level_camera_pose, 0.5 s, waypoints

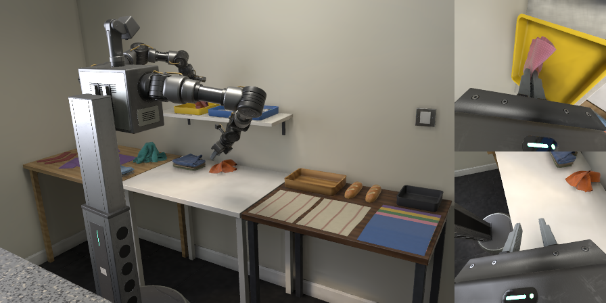R -91 597 1944, -45 70 56, 65 -17 74, 36. L -200 382 2519, 24 77 59, -45 62 -64, 3. Base. Camera 1645, -2 29 96, 100 6 0
R477649736455570556565483574036 L450595880524577559455562436003 B500500500

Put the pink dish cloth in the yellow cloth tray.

L447598877529575559457566438000
